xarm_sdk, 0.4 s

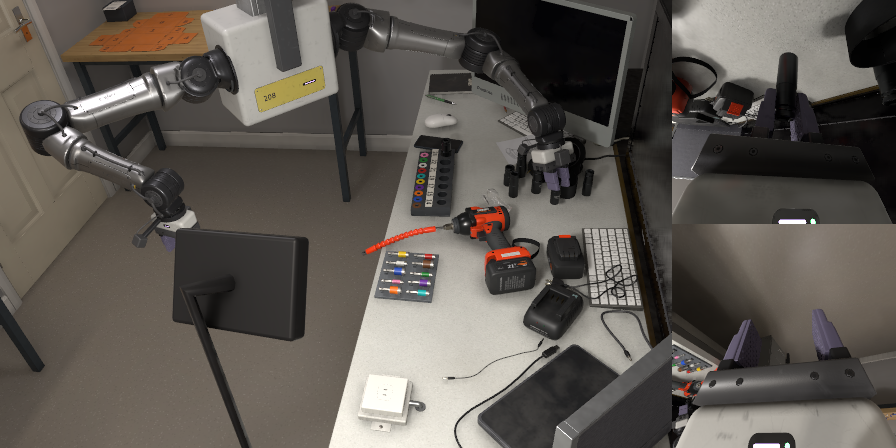R 310 -441 169, 0 0 -100, -84 -55 0, 64. L 613 486 98, 40 -4 -91, 12 99 0, 21. Base. Camera 1524 -594 1091, -71 33 -62, 50 86 -12
right.set_servo_cartesian([309.9, -440.8, 169.0, -180.0, 0.2, -56.9])
right.set_gripper_position(577)
left.set_servo_cartesian([613.3, 485.9, 97.5, 179.8, 23.9, 173.2])
left.set_gripper_position(194)
base.move(0.0, 0.0, 0.0)

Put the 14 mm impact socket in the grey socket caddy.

right.set_servo_cartesian([310.3, -440.7, 169.1, -180.0, 0.1, -56.9])
left.set_servo_cartesian([550.6, 407.4, 102.9, 180.3, 24.0, 161.5])
left.set_gripper_position(83)
base.move(0.1, -0.2, 0.0)
